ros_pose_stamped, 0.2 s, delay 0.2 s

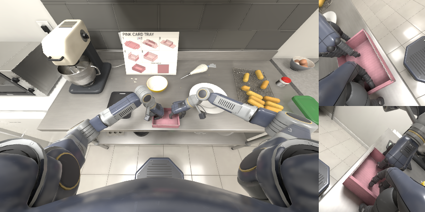R 409 -106 16, 0 4 -100, -7 100 4, 26, tips 22 17 125, 21 77 126, 5 40 63, -10 38 59, -21 38 54. L 400 35 10, -2 34 -94, -7 94 34, 13, tips 21 -19 124, 18 -53 118, 5 -40 63, -10 -38 59, -21 -38 54. Base. Head 0 58. Camera 100 -1 640, 53 0 -85, 0 -100 0
right_pose: {position: {x: 0.4093, y: -0.1061, z: 0.0158}, orientation: {x: 0.036, y: -0.999, z: -0.020, w: 0.001}}
right_gripper: {position: 0.0262}
right_thumb: {thumb_x: 0.0219, thumb_y: 0.0173, thumb_z: 0.1245}
right_index: {index_x: 0.0209, index_y: 0.0768, index_z: 0.1260}
right_middle: {middle_x: 0.0053, middle_y: 0.0401, middle_z: 0.0634}
right_ring: {ring_x: -0.0096, ring_y: 0.0379, ring_z: 0.0587}
right_little: {little_x: -0.0207, little_y: 0.0380, little_z: 0.0542}
left_pose: {position: {x: 0.3996, y: 0.0349, z: 0.0099}, orientation: {x: 0.034, y: -0.984, z: -0.172, w: 0.005}}
left_gripper: {position: 0.0128}
left_thumb: {thumb_x: 0.0215, thumb_y: -0.0190, thumb_z: 0.1244}
left_index: {index_x: 0.0177, index_y: -0.0534, index_z: 0.1176}
left_middle: {middle_x: 0.0054, middle_y: -0.0401, middle_z: 0.0633}
left_ring: {ring_x: -0.0097, ring_y: -0.0379, ring_z: 0.0591}
left_little: {little_x: -0.0207, little_y: -0.0379, little_z: 0.0541}
base: {forward: 0.0000, left: 0.0000, turn_left: 0.000}
head: {pan: 0.000, tilt: 1.013}

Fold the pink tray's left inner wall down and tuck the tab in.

right_pose: {position: {x: 0.4099, y: -0.1064, z: 0.0115}, orientation: {x: 0.035, y: -0.999, z: -0.017, w: 0.000}}
right_gripper: {position: 0.0311}
right_thumb: {thumb_x: 0.0199, thumb_y: 0.0132, thumb_z: 0.1256}
right_index: {index_x: 0.0210, index_y: 0.0790, index_z: 0.1255}
right_middle: {middle_x: 0.0055, middle_y: 0.0400, middle_z: 0.0633}
right_ring: {ring_x: -0.0097, ring_y: 0.0378, ring_z: 0.0584}
right_little: {little_x: -0.0194, little_y: 0.0382, little_z: 0.0541}
left_pose: {position: {x: 0.3994, y: 0.0348, z: 0.0055}, orientation: {x: 0.033, y: -0.984, z: -0.173, w: 0.005}}
left_gripper: {position: 0.0201}
left_thumb: {thumb_x: 0.0214, thumb_y: -0.0193, thumb_z: 0.1246}
left_index: {index_x: 0.0154, index_y: -0.0683, index_z: 0.1218}
left_middle: {middle_x: 0.0054, middle_y: -0.0401, middle_z: 0.0643}
left_ring: {ring_x: -0.0099, ring_y: -0.0377, ring_z: 0.0588}
left_little: {little_x: -0.0198, little_y: -0.0378, little_z: 0.0548}
